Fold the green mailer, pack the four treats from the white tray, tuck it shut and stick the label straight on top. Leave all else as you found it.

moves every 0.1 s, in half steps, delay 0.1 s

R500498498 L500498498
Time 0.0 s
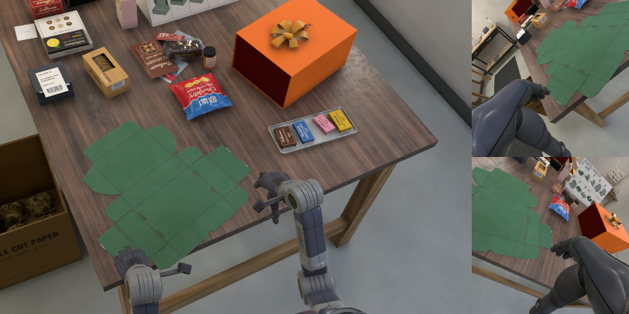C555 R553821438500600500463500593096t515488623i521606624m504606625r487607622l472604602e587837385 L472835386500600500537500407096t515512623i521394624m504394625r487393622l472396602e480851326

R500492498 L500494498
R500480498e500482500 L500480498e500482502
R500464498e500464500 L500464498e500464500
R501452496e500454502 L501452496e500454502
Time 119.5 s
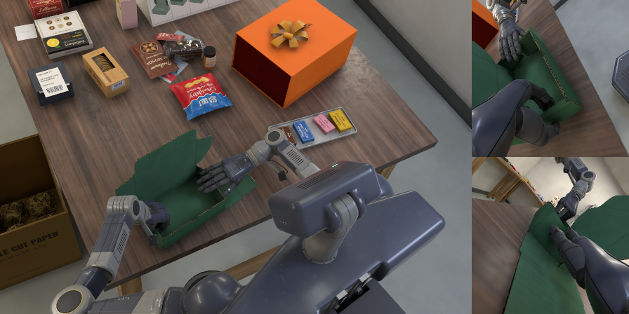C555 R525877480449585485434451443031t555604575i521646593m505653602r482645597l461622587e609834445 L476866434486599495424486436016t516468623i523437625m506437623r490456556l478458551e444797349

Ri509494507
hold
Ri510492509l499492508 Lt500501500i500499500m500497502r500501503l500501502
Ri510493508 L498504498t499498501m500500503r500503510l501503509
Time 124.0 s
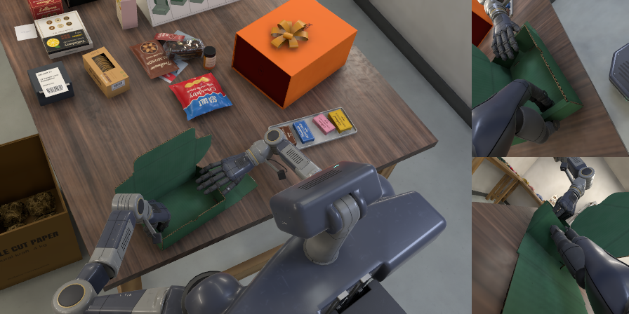C555 R524877480451586483432451445031t555604574i527645594m505653602r482645597l460622584e608834447 L475867434481598492425480437004t516465624i522447622m507446622r490457552l478459551e444796351

R502514490i509486514l500500502 L495514493t500498500i500501500m500501500r500500501
R502506490i508486514 L497504493t500501500i500499500m500499500
R502500490i508487513e511500496 L497498493t500501500i500499500m500498500
R502500490t499501500i506489510l500498503e510498498 L497492493i500499500
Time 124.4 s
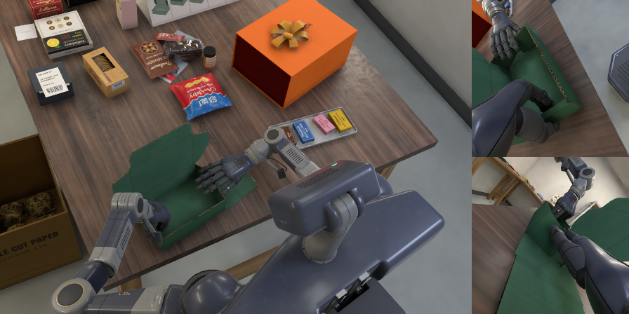C555 R524876480453586483432452444028t556603575i531639601m505653602r482645597l460622585e609834446 L475867434482598491425480437008t515468624i522445623m507444622r490457553l478459551e444796351

Ri505492507l500499502
Rt499501500i505494504l500501500 Lt501500499l500500501
Ri504497502l500501500 Lt501499499
Ri503498502l500501499
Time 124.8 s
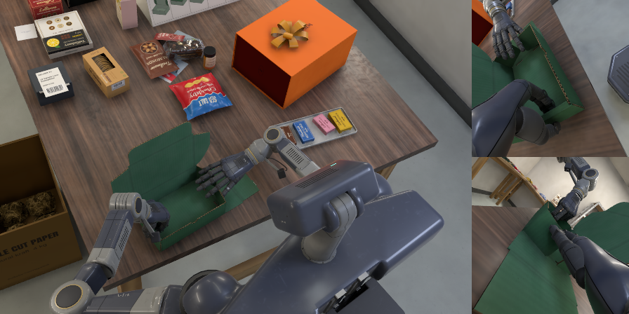C555 R524875480453587485433453442026t557604574i534635605m505653602r482645597l460623585e610834446 L475866433483598491425481436011t516469624i522444623m507443622r490457553l477459551e443796350

Rt497501500i501498502 Lt500499500i501494502m499496503r500502506l501502506
Rt499500500i500499501l501497503 Lt500493499i501497501m499498502r500503511l502502507
Rt498501499i499500500l501500500 Lt501486496i500502499m499503499r499501507l501501504
Ri499501499l501500499 Lt501483495i499507498m499508496r499499501l501499498
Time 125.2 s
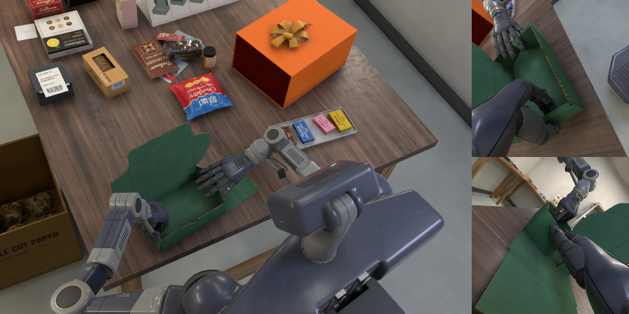C555 R524875480452587486433453442027t556603574i533637604m505653602r482645597l460622586e610834446 L475865433483598491425481436013t516468624i523441624m506440624r490460560l479461557e443795350

Rt498501499i498502498l500501498 Lt501486496i499505499m500507497r500499499l501499498
Rt498501500i497502498 L500504500t501488496i500502500r500499498l501499498
Rt497501500i497502498 Lt501489497i501499501m500501500r500499498l500500498
Ri496501499l501500499 Lt500492498i501497501m500499501
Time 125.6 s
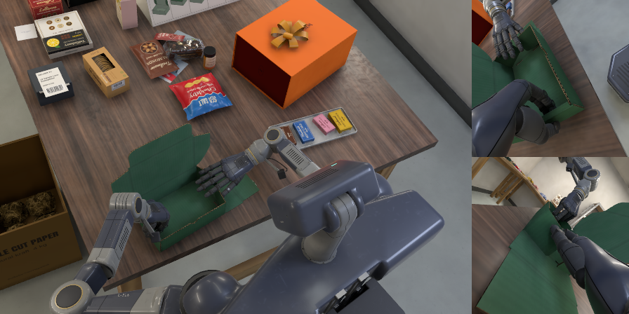C555 R524875480452587486433454442027t555604574i529640601m505653602r482645597l460623585e610834446 L475865433482598491425480436008t516467624i523444624m506444623r490457558l479459554e443795350

Rt499500501i495501499l501497502 Lt500495499m500498501r500500498l500500498
Rt499500501i496501498l501499499 Lt499497499r500500499l500499498
Rt501500501i499502498l501497502 Lt499499499i500498500m500499500r500501501l500499499
Rt501500500i501502497l501499499 Lt499500500m500499500r500501503l501500501
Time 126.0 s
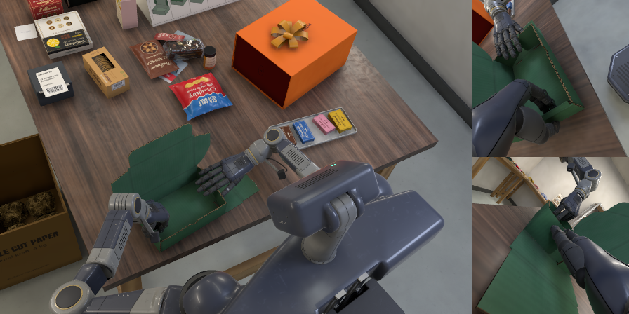C555 R524876480453587486433454441028t554605575i524642598m505653602r482645597l460622585e610834446 L475866433483598491425481436011t515467624i523441625m506441624r490457556l478459552e443796350

Ri502501499l501500498 Lr500501504l501501502
Rt501500500i502501499 Lt500496499i500501500m500502499l501501502
Rt501499500i502500501l500501497 Lt500491498i500503500m500505499r500500501
Ri502500501l499500501 Lt500490498r500500499l500499499
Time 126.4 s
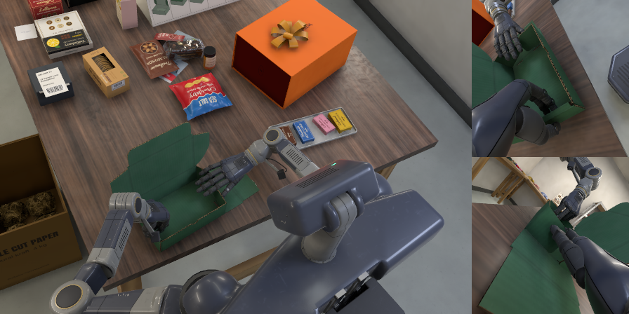C555 R525876480453587486433455442031t557604574i526645595m505653602r482645597l461622583e610834446 L475865433483598491425481436013t515468624i523441625m506441624r490458559l479460554e443796350

Rt501500500l499500502 Lt500491498r500499498l500499498
Rt498501500i502500500l500499503 Lt500494498i500500499m500502499
Rt499501500i502499501l500498503 Lt500496499i500499500m500500499
Ri502498502l500498503 Lt500498499i500498500m500499500r500501501l500500501
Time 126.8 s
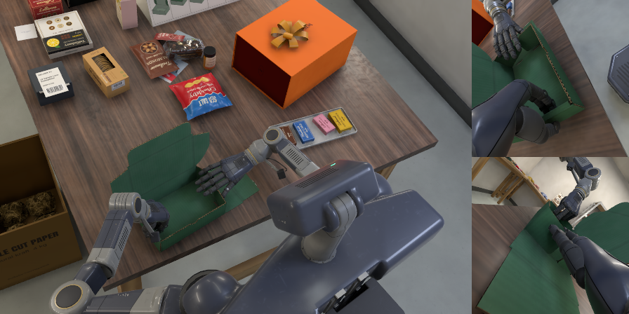C555 R524876480453587486433454442031t556604574i526646595m505653602r482645597l460622585e610834446 L475866433483598491425481436011t515467624i523442624m507442624r490457557l478459552e443795350

R503502496l500499501 Lt500499500i500498501r500501503l501501502
R506502491497500495500t501500500i502498502l500499501 Lr500501504l501501503
R508504487491500493500i502500499l500499502 Lt500497500r500501504
R508504487489498490500i502500499l500500501 Lt500497499
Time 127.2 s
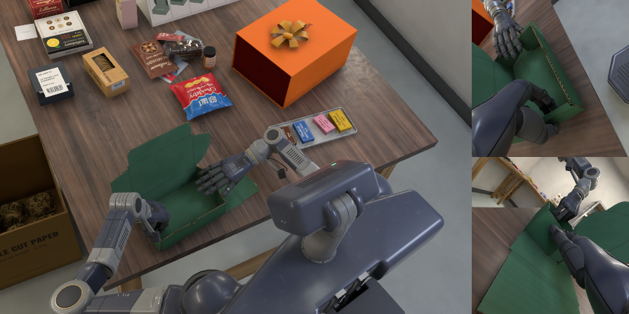C555 R525876479455588483431454444029t557604574i526642599m505653602r482645597l460622585e610834446 L475865433483598491425481436014t515469625i523440625m507441624r490458559l479460555e443795350

R510504485489498490500i503501498 Ll500500501
R510504485490498488500t499500500i503501497l501499502 Lt500498499m500500501r500501503
R508506485490498488500i503501496 Lt500498500i500499500l500500502
Ri503502496 Lt500497500m500501500
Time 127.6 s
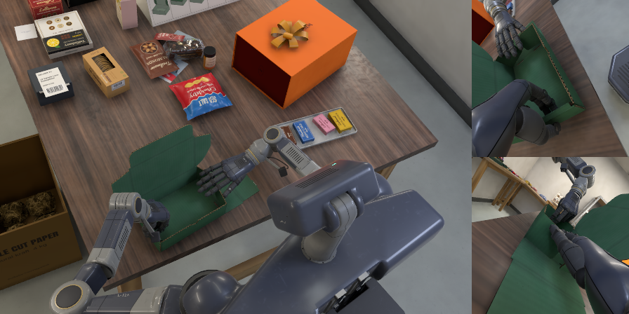C555 R527875476461588475429453447029t556604574i527643598m505653602r482645597l460626582e610833447 L475865433483598491425481436015t515470624i523440625m507440625r491459560l479460556e443795350

R503508494i502502496l501496505
Ri500502498 Lt500497499m500500499r499500503
Ri498500501l500496505
Rl500496505 Lt500498499
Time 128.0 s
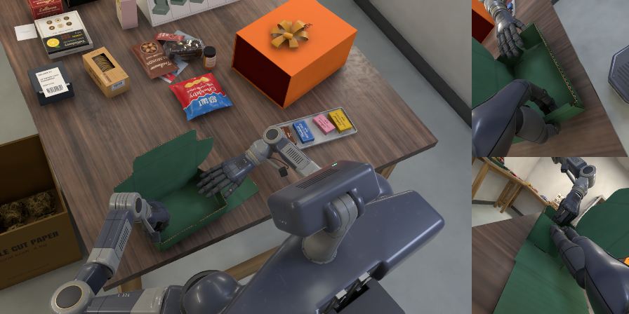C555 R527875476461588475429453447030t556604574i528644595m505653602r482645597l460625583e610833447 L475865433483598491425481436016t515470625i523439625m507439625r490459560l478460557e443795350

Lr500500504l501501501
Rl500495505 Lt501494499i500502500m499504499r500500503l501501500
R500508500502500498500l500495505 L498504498t501491498i500503499m499505498r500499500l500500498
R498510502506500501500 L498502498i500503499r500499498l501500498
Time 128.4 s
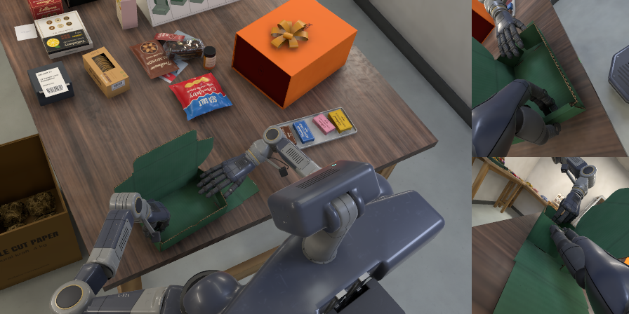C555 R527875476460588476430454446030t556604574i527644596m505653602r482645597l461623585e610834446 L475865433483598491425481436014t515469625i524440625m506440624r490459561l479461557e443795350

R497510504508502503500l499496504 Lt501493498m500503499r500499498l501499498
R497512504508502503500l499497504 Lt501495499i500499500m500502500r500500498l501499498
R498512502506500501500i501499502 Lt501496499m500501500l500499498
Ri501498502 Lt500497500r500501501l500500499
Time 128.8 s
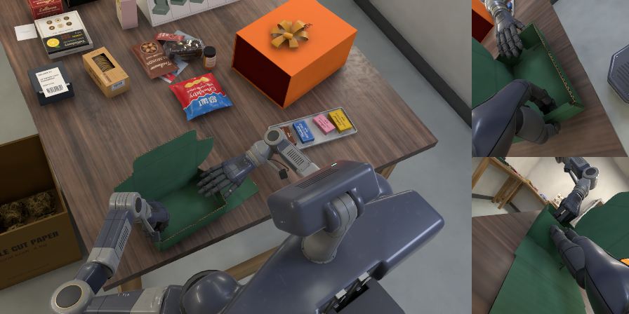C555 R526876477456588481431453444031t556604574i525645595m505653602r482645597l460623585e610834445 L475865433483598491425481436013t515468624i524440625m506441624r490458558l479459554e443795351

Ri502497503 Lt500498500m501500500r500501502l500500501
Ri502498502 Lr500501503l500501502
Ri502498502 Lt500498499r500501503
Ri502498503 Li500499500m499500500r500501503l501501502
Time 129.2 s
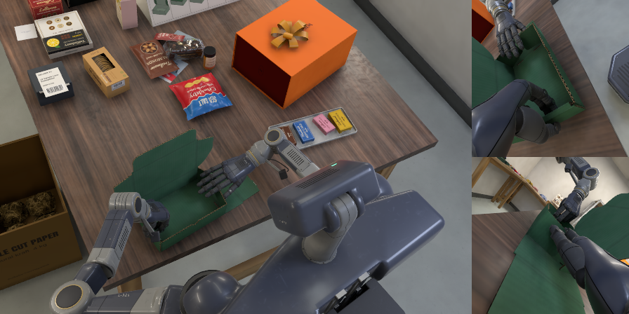C555 R526876477456588481432453444030t556604574i526644596m505653602r482645597l460623585e610834445 L475865433483598491425481436014t515469625i524440625m507440625r490459560l478460556e443795350

Ri503498503 Lr500500503
L499504496498502500500t501490498i499503500m499505498
L495508491498508500500t502480493i499509497m499511495r500500501l500499499e500500500
Ri503498502 L493510491t504471488i498514495m499515492r500499499l500499498e499498496
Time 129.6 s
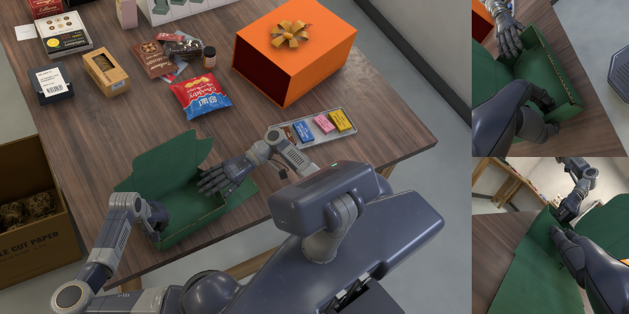C555 R526876478456588481431453445030t556604574i526644596m505653602r482645597l460623585e610834445 L475865433482598491424481438010t515467624i523442624m506442624r490459560l479461556e443795351

Lt503472487r500499498
Rl499496504 L495512493500500498500t503472488i499507498m500509496l501499498
L495520493m500509496r500500498l501499498
Rl500496504 L495526493l500499498
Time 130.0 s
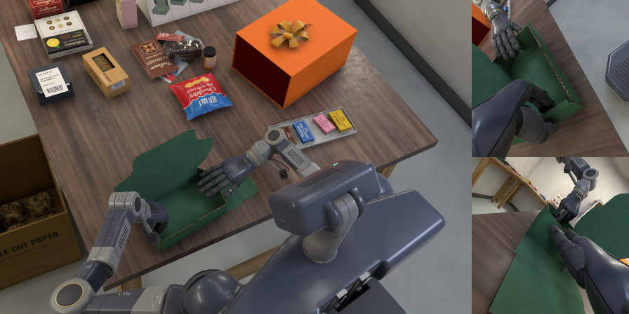C555 R527876478456588481431453445030t556604574i527643597m505653602r482645597l459622585e610834445 L475866433482598492423481440004t515465624i523447623m506446622r490456558l479459554e443795351

L495532493i498507497m500507497l500500498
L495532493
Rl501497503 Lr500501499l500499498
Ri503498502
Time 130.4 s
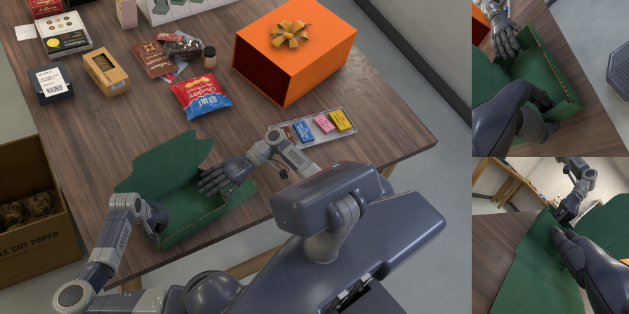C555 R527876478456588480431453445030t556604574i526643597m505653602r482645597l460622586e610834446 L475867433482598492423481440004t515466624i522448622m506447621r490456556l478459552e444796351

hold
Rl500498503
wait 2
Ri503499501l501496504 L494528489t503475490i500503499m500503499
L494530489t502478492i500502500m500502500
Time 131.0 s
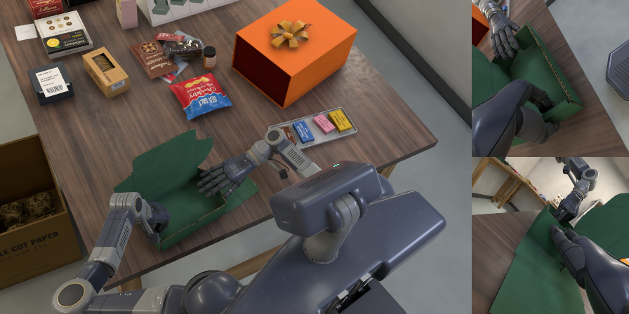C555 R527876478456588480431453445030t556604574i527643597m505653602r482645597l460623584e610834446 L475867433481598492423480440004t515467624i522448622m506448621r490456555l478458551e444796351

Lt502480493i500501500m500501501
Rl500497504 L494530489t502481494
Rl500496505 Lt502481494i500500499
Rl500497504 Lt501482494m499500500
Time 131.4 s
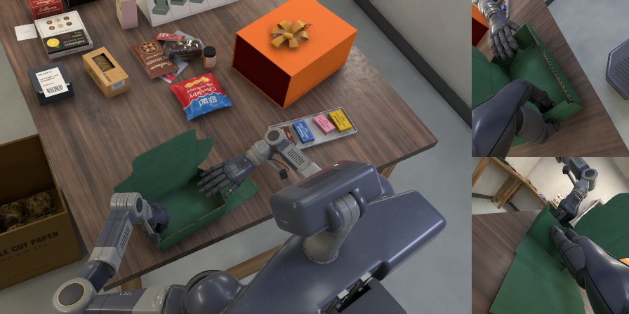C555 R527876478456588480431453445030t556604574i527643597m505653602r482645597l460623585e610834446 L475867434480598492423480440005t515468624i522448623m506448622r490457554l478458550e444796352

L492526489i500499500
Ri502499501
Lt501483495
Lm501500500
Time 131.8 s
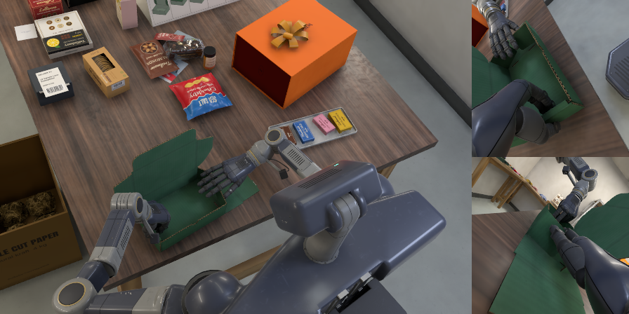C555 R527876478456588481431453445030t556604574i527643597m505653602r482645597l460623585e610834446 L475867434480598492423479440006t515468624i522447623m505447622r490457553l478458550e444796352

R497508495i501499501
R497476493501500496500
R496430489501502494500
R493398481503514492500i500501500l501497503e529504484
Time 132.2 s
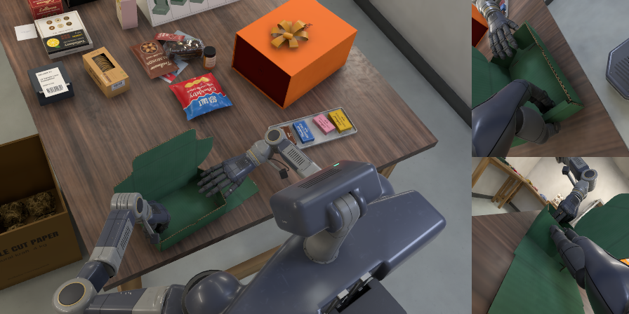C555 R527874477456588481431453444029t556604574i528642598m505653602r482645597l460622587e610834445 L475868433480598492423479440006t515468624i522447623m506447622r490457553l478458550e444796352

R491390468504530488500i499501499l500500499
R488406448504542485500l500503497 Lt502485495
R483426430506548485500l500503496
R477448413506552485500i499499500l500502498
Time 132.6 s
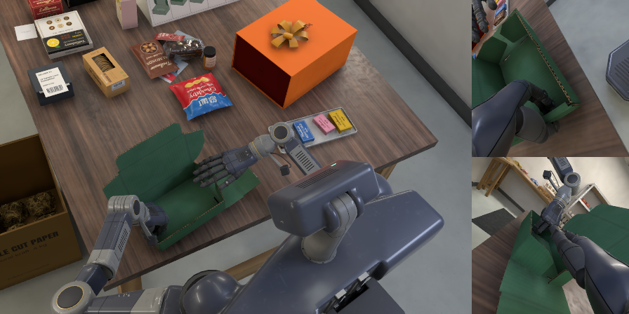C555 R524852469463593494415463462029t556604574i527641600m505653602r482645597l460622586e616840433 L474869433482598492423481439006t515466624i522445623m506445623r490456555l478458551e444797350

R473464403507554483500i499499500
R472472405507552483500i500503496e461528403
R475476411507550483500e458518417
R482482432506540489500e467510442
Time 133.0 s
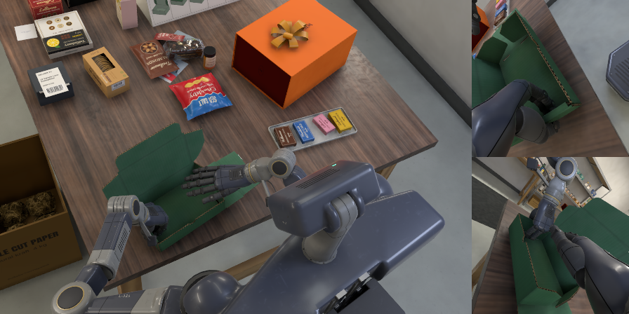C555 R519844450475596511403475497028t556604574i526639602m505653602r482645597l460623585e607846412 L474869433482598492423481439006t515466624i522445623m506444623r490456555l478458551e444797350

R491490466505520495500e486504475
Re498500498
hold
hold
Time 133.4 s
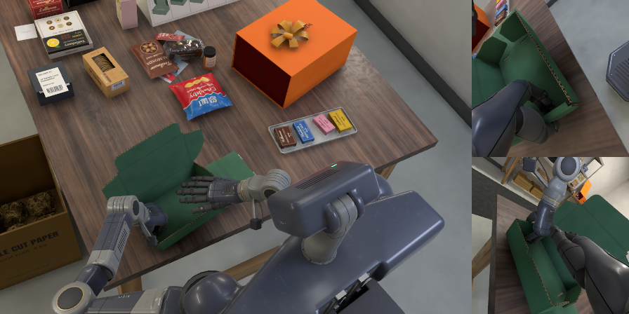C555 R517842443481597516403479510028t556604574i526640601m505653602r482645597l460623585e605846408 L474869433482598492423481439006t515466624i522445623m506444623r490456555l478458551e444797350

hold
hold
R502500498t509494503i499499500m499496504r500499501
Rt522470519i495489510m499458523r501484513l500496504
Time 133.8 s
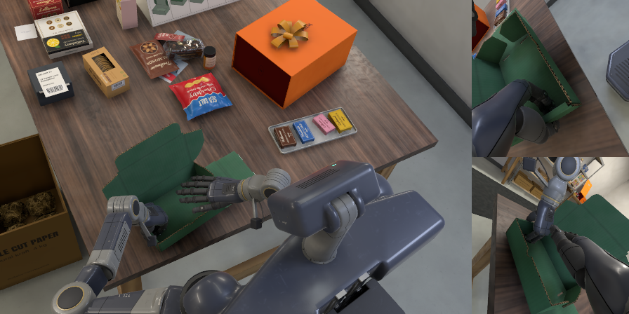C555 R517842444481597516403479509028t556603574i526640601m505653602r482645597l460623585e605846408 L474869433482598492423481439006t515466624i523445623m506444623r490456555l478458551e444797350

Rt516441537i491476518m500410511r504432521l505462519 Lt502487496i500503500m499504499
Rt483417545i491471517m502403473r507402489l515426504
Rt445414532i494479511m502437450r507420455l517426472
Rt445440513l506456459
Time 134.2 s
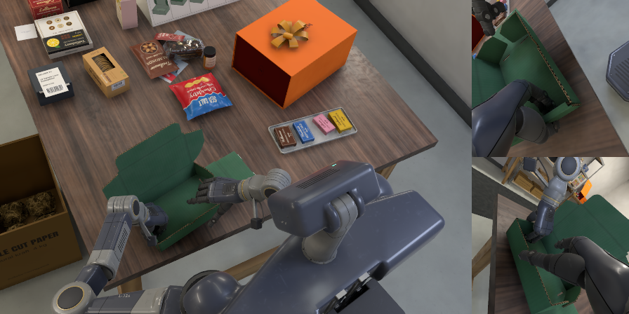C555 R518842443481597516403479509034t564533618i517612621m505552600r488556606l473564600e605847408 L474869433482598492423481439006t515466624i523445624m506445623r490456555l478458551e444797350

Rt468468499l505488472
Rt489488497m500500496r500499493l504500492
R500502502t494503500i500496501r500500495l502501495
R497506522502488498500t495514501i500488502 L501512496495500503500
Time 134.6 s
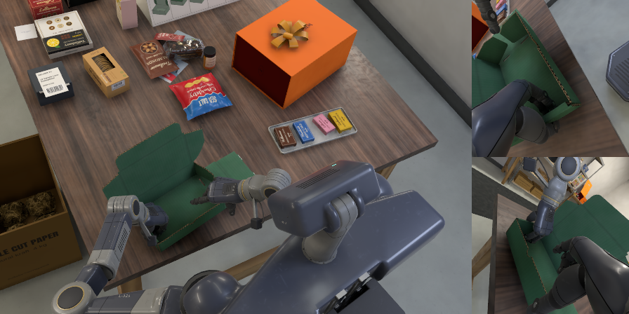C555 R517842444481597516403479509070t519489624i515605624m506544575r490540568l478538562e605847408 L474869433483598492423481439006t515466624i523445624m506445623r490456555l478458551e444797350

R495508544505474495500t497515499i500486502e534480619 L503512496493500505500
R492510562505466495500t499512495i500486495e525468625 L502512498493498507500
R489510571507460495500t499510489i500489490e516458618 L502512498493498509500
R488510577507456493500t500511484i501488482e509450611 L503510496492500511500
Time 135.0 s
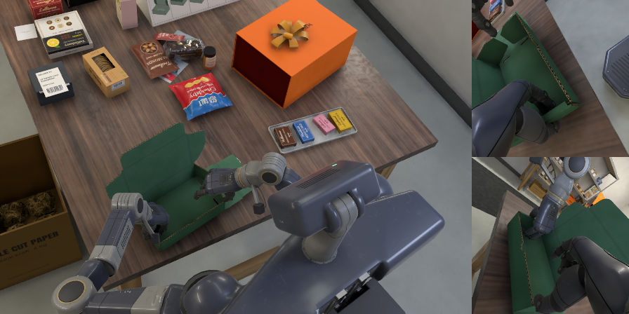C555 R516844454481597516402483489044t516506621i515587623m506544575r490540566l479539559e610843428 L474870433478597488424475440006t515466624i523445624m506446623r490456555l478458551e444796353

R488510579507454493500t501511493i501493496m500500499e498446601 L503510496492500511500
R488510579509454493500t499499500i499501499e490444590 L501510496493500509500
R488510577509454493500t499500499i499500499 L501510496
R489508567507460495500t500510496i501488494m500499498r500500498l500500499 Lt503486496i499503498m500502499
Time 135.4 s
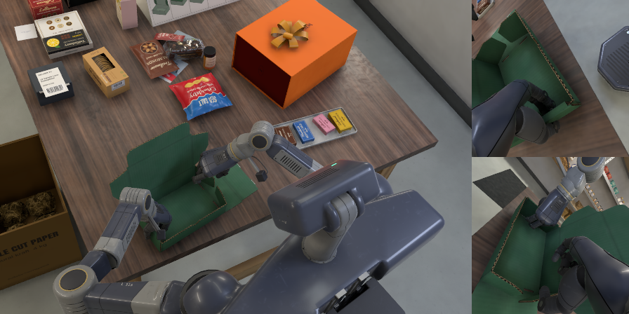C555 R513847474482597516413492451033t515514613i515580613m506544574r490540566l479539559e609828454 L474870433471594483426467442006t515466624i523445624m506445623r490457555l478458551e444793358

R494504538504478499500t502523492i504477490m500500497r500500497l500500497
Rt500499497i500501497m500500501r500500501l500500501
hold
Rl500500502
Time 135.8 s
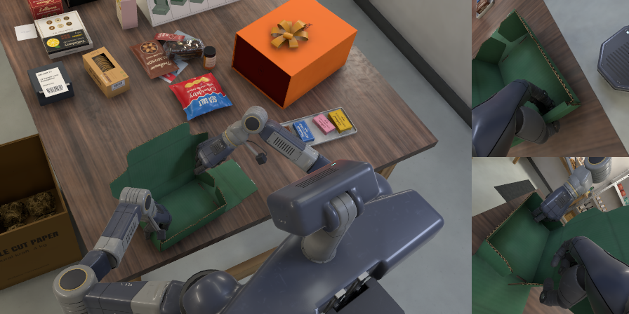C555 R512847478481597516418493443022t516521607i516573608m506544574r490540565l479539559e607824458 L474870433471594484426467441006t515466624i522445623m506445623r490456555l478458551e444793358

Rt500495500
hold
R500526498
R502564500500498500500
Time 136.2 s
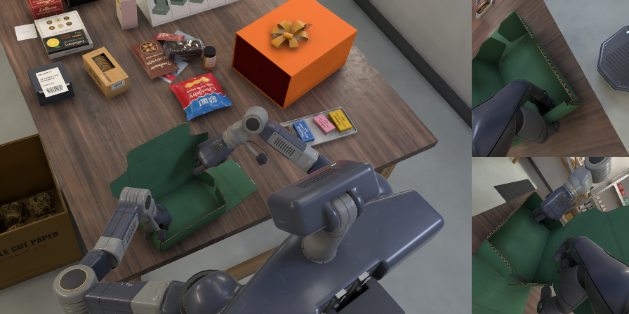C555 R512849478481597516418493443029t516516607i516577608m506544574r490540566l478539560e607825457 L474870433471594483426467441006t515466624i522445623m506445623r490456555l478458551e444793358

R502576500
R502564500
R502540498e504508490
R500516498502500500500
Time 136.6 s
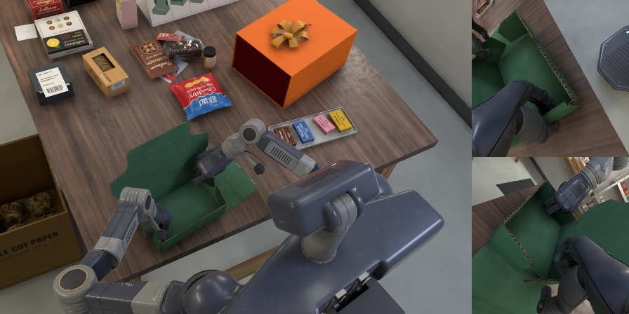C555 R513863479481597515419493442029t516516607i516577608m506544574r490540566l478539560e607829453 L474870433471594483426467441006t515466624i522445623m506445623r490456555l478458551e444793358

hold
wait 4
R502498498
hold
Lt501487496i500504499
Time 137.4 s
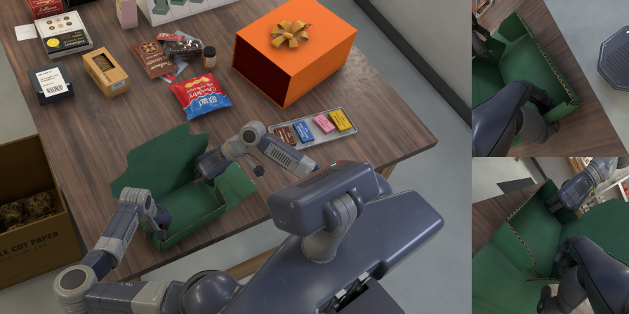C555 R513863479481597516419493442029t516516607i516577608m506544574r490540566l478539560e608829453 L474870433471594483426467441006t515466624i523445623m506445623r490456555l478458551e444793358

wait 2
Rt501507499i501495500
hold
Ri501495500
Ri500495500
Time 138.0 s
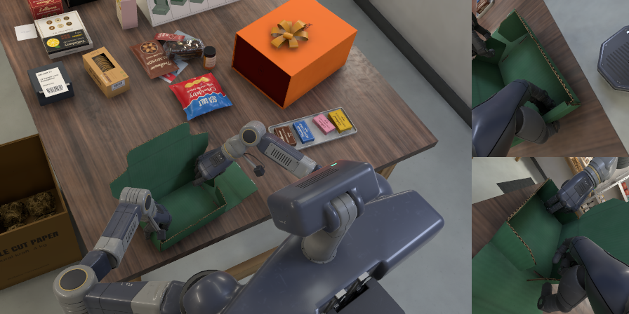C555 R513863479481597516419493442021t517523606i517573608m506544574r490540566l478539560e608829453 L474870433471594484426467441006t515466624i523445623m506445623r490456555l478458551e444793358

Ri500495500
Ri500495500
Rt500495500i501495500
Ri501495500
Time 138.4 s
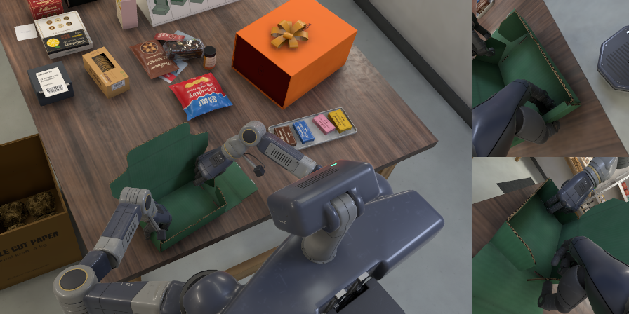C555 R513863479481597516419493442018t517522606i517567608m506544574r490540566l478539560e608829453 L474870433471594484426467441006t515466624i523445623m506445623r490456555l478458551e444793358

Ri501495500
Ri500495500
Rt499500500i500495500
Ri500495500
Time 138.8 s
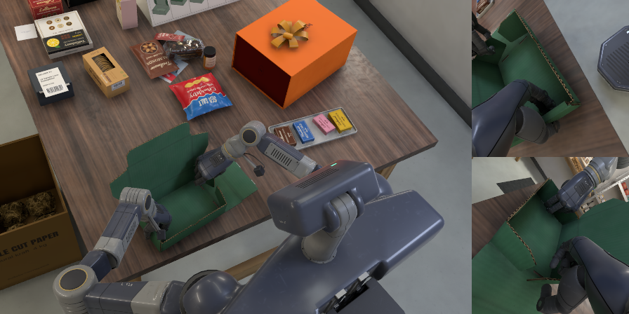C555 R513863479481597516419493442019t517519606i518561608m506544574r490540566l478539560e608829453 L474870433471594484426467441006t515466624i523445623m506445623r490456555l478458551e444793358

Ri501495500 Lt502487496i499505498
Ri501494500
Ri501494499
Ri500495499
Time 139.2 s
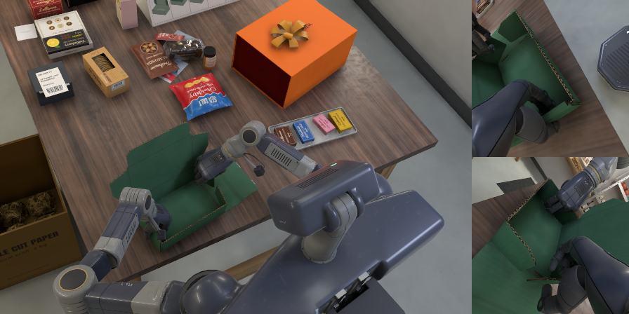C555 R513863479481597516419493442015t516519606i519555608m506544574r490540566l478539560e608829453 L474870433471594484426467441006t515466624i523446623m506445623r490456555l478458551e444793358

Rt501505499i501497497m500500499r500500499l500500499
Rt501501500i500499500m501500500r499500500
Rt501505500i500499500m500500501
Rt501504500i500499501m500500501l501500500
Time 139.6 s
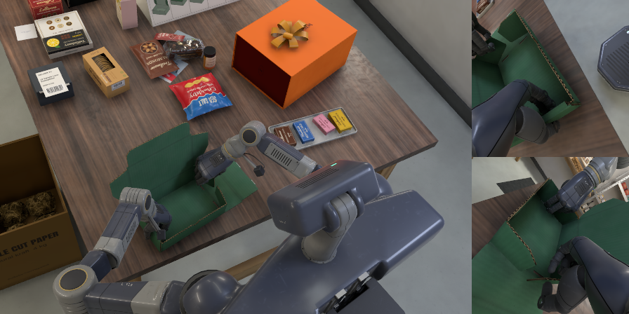C555 R513863479481597516419493442011t517522606i519552607m507544574r490540566l478539559e608829453 L474870433471594484426467441006t515466624i523446623m506445623r490456555l478458551e444793358

Rt500505500
Rt500505500
Rt500505500
Rt501505500
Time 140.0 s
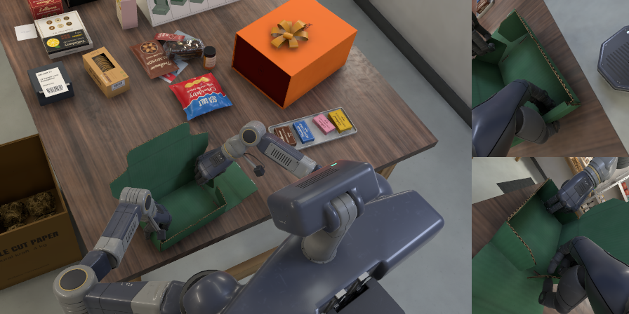C555 R513863479481597516419493442003t517529606i520551607m506543574r490540566l479539559e608829453 L474870433471594484426467441006t515466624i523446623m506445623r490456555l478458551e444793358

Rt500505500
Rt500505500
Rt501506497i501495497m500500499r500500499
R500500500t502513492i503487491m500500497r501500497l500500498
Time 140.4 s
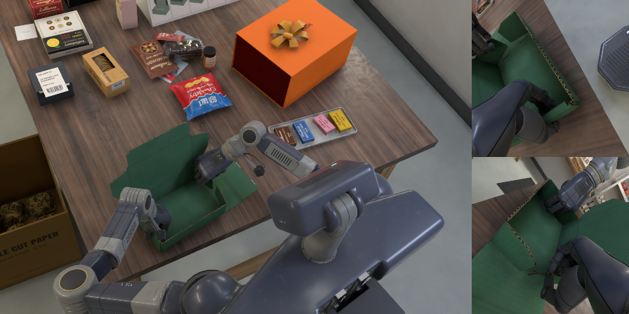C555 R513863479481597516419493442000t518534606i520550607m506544574r490540566l479539559e608829453 L474870433471594484426467441006t515466624i523446623m506445623r490456555l478458551e444793358

Rt503520487i504482485
Rt502520487i504481485m500500497r500500497l501500497
Rt503522486i505479483m500500497r500500497
Rm500500497r500500497l501501497
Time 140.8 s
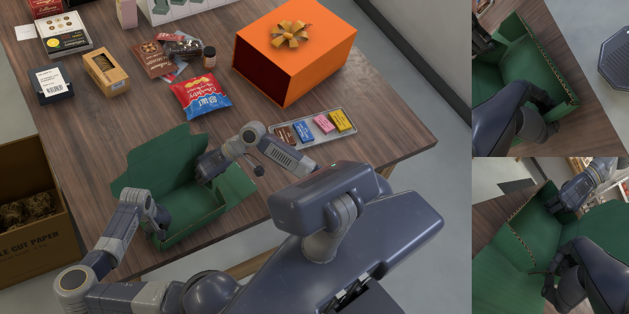C555 R512863478481597516419493442000t518535606i520550607m506544570r490540562l479539556e608829453 L474870433471594484426467441006t515466624i523445623m506445623r490456555l478458551e444793358

R500500502t503522485i505479482m500500497r500500497
R496502497m500500497r500500497l500500498
R493504495m500500497r500501497l500500498
R493506491502500502500
